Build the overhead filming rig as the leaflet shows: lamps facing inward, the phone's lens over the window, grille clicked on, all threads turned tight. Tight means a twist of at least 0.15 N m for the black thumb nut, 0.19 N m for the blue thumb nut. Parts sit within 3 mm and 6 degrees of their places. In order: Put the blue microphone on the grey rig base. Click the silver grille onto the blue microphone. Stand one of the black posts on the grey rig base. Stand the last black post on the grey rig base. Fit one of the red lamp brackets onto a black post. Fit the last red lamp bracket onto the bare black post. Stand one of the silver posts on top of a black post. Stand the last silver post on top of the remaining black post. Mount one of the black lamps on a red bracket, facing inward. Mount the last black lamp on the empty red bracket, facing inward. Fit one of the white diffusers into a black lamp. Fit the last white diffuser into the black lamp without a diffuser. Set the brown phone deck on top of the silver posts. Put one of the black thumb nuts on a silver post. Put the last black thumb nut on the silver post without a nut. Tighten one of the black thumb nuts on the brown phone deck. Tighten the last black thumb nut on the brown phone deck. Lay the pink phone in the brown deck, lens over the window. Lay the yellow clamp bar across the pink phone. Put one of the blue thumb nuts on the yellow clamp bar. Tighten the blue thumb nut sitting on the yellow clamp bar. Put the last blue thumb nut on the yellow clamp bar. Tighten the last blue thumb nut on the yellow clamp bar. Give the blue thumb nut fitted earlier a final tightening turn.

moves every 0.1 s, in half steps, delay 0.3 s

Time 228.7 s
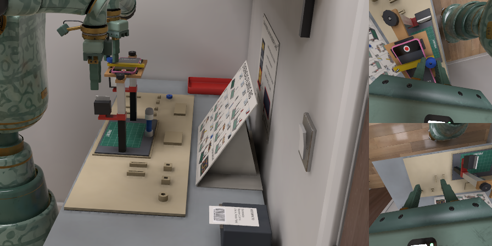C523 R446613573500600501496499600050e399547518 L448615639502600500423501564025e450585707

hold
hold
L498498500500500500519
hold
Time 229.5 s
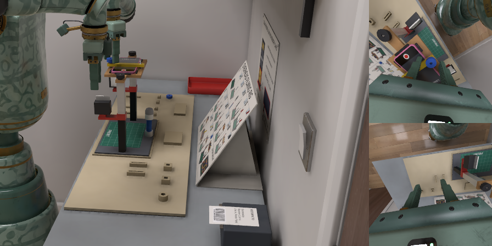C523 R446613573500600501496499600050e399547518 L448615639501600500439501579044e450587706

L498500500498404500500
L498498502496384500500
L500498502496380500500e503456516
L500498500498380500500
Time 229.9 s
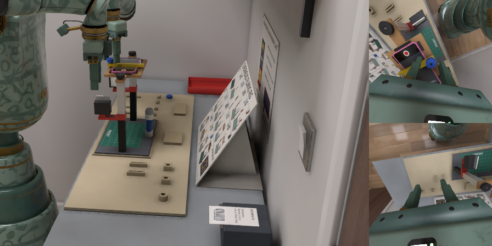C523 R446613573500600501496499600050e399547518 L448615639502600501421501562044e450586706

L498500500498378500500
L498498500496378498500
L498498500496380500500
L500498500496380500500e494456504
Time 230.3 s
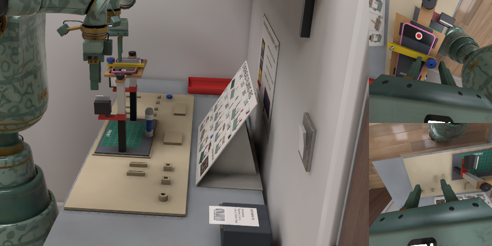C523 R446613573500600501496499600050e399548518 L448616639502600501402502478044e451576709

L500498500498380500500
L498498500498380500500
L498498500498380500500
L498500500498380500500
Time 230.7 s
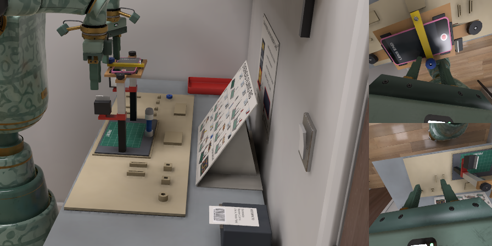C523 R446613573500600501496499600050e399548518 L448616639502600500456501410044e450564711

L500500500498380500500
L500498500498380500500
L500498500496380498500
L498498500496380498500
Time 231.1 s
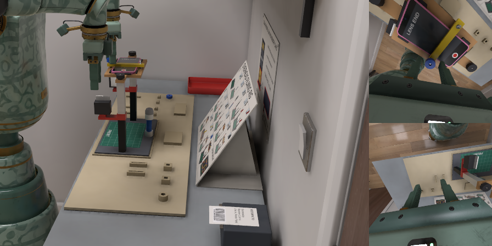C523 R446613573500600501496499600050e399548518 L448616639501600501543500410044e447553711

L498498502498378500500
L500498500498378500500
L500498500498380500500
L500498500496380500500
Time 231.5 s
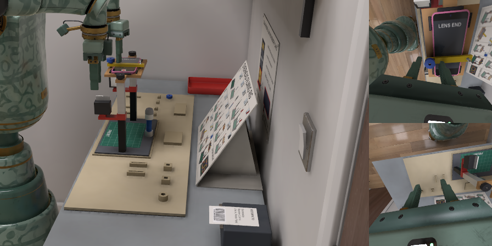C523 R446613573500600501496499600050e399548518 L448616639502600500597498477044e443542709

L500498500496380500500
L500500502498380500500e475466479
L500500502498380500500e488484491
L500498502498380500500e500500502
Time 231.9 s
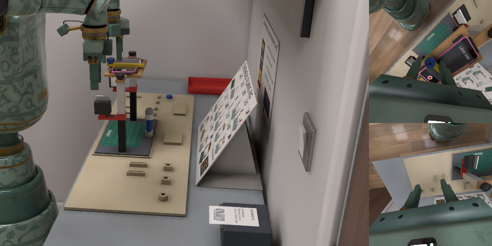C523 R446613573500600501496499600050e399548518 L448616639502600500579498562044e437532705

L500498502498380500500e500500502
L498500500496380498500e498498500
L498500500496378498500e492490494
L498498500498378500500
